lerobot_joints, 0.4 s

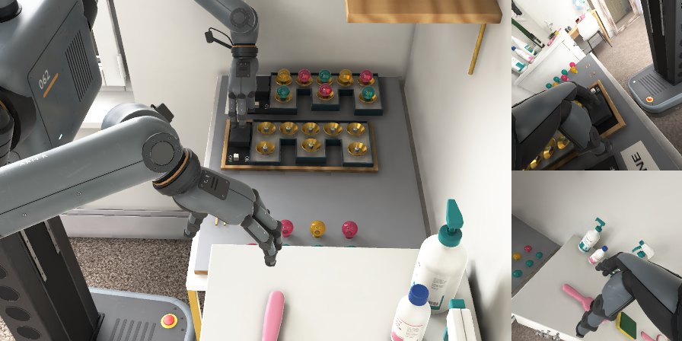R joints 71 111 -58 131 -92 61 -134, 450 -240 1161, -1 -1 -100, 100 1 -1, 96, tips 17 -13 122, 29 106 123, 6 107 125, -18 107 121. L joints -21 87 -11 112 117 -52 -87, 336 388 848, 1 1 -100, -12 99 1, 71, tips 17 -3 123, 27 -90 125, 6 -91 125, -13 -40 66. Torso joints 726. Camera 585 -766 1850, -13 68 -72, 99 15 -3
{"right_j1.pos": 71.5, "right_j2.pos": 110.9, "right_j3.pos": -58.2, "right_j4.pos": 130.8, "right_j5.pos": -92.3, "right_j6.pos": 61.4, "right_j7.pos": -134.5, "right_grip.pos": 100, "right_thumb_x.pos": 16.9, "right_thumb_y.pos": -12.7, "right_thumb_z.pos": 121.9, "right_index_x.pos": 29.1, "right_index_y.pos": 106.0, "right_index_z.pos": 123.5, "right_middle_x.pos": 5.6, "right_middle_y.pos": 107.1, "right_middle_z.pos": 124.6, "right_ring_x.pos": -18.0, "right_ring_y.pos": 106.9, "right_ring_z.pos": 121.1, "left_j1.pos": -21.3, "left_j2.pos": 86.9, "left_j3.pos": -10.8, "left_j4.pos": 112.4, "left_j5.pos": 117.0, "left_j6.pos": -52.3, "left_j7.pos": -87.5, "left_grip.pos": 74, "left_thumb_x.pos": 17.3, "left_thumb_y.pos": -3.3, "left_thumb_z.pos": 123.2, "left_index_x.pos": 27.5, "left_index_y.pos": -90.0, "left_index_z.pos": 125.1, "left_middle_x.pos": 5.6, "left_middle_y.pos": -90.8, "left_middle_z.pos": 124.9, "left_ring_x.pos": -13.1, "left_ring_y.pos": -40.0, "left_ring_z.pos": 66.5, "t1.pos": 726.4}

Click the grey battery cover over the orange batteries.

{"right_j1.pos": 71.4, "right_j2.pos": 111.0, "right_j3.pos": -58.3, "right_j4.pos": 130.7, "right_j5.pos": -92.3, "right_j6.pos": 61.3, "right_j7.pos": -134.6, "right_grip.pos": 100, "right_thumb_x.pos": 16.8, "right_thumb_y.pos": -12.7, "right_thumb_z.pos": 121.9, "right_index_x.pos": 29.1, "right_index_y.pos": 105.9, "right_index_z.pos": 123.5, "right_middle_x.pos": 5.6, "right_middle_y.pos": 107.0, "right_middle_z.pos": 124.6, "right_ring_x.pos": -18.0, "right_ring_y.pos": 106.8, "right_ring_z.pos": 121.1, "left_j1.pos": -19.8, "left_j2.pos": 85.3, "left_j3.pos": -12.4, "left_j4.pos": 111.3, "left_j5.pos": 115.7, "left_j6.pos": -52.7, "left_j7.pos": -87.5, "left_grip.pos": 73, "left_thumb_x.pos": 17.2, "left_thumb_y.pos": -3.5, "left_thumb_z.pos": 123.2, "left_index_x.pos": 27.8, "left_index_y.pos": -89.9, "left_index_z.pos": 125.1, "left_middle_x.pos": 5.6, "left_middle_y.pos": -91.1, "left_middle_z.pos": 125.0, "left_ring_x.pos": -13.2, "left_ring_y.pos": -40.1, "left_ring_z.pos": 66.3, "t1.pos": 726.4}
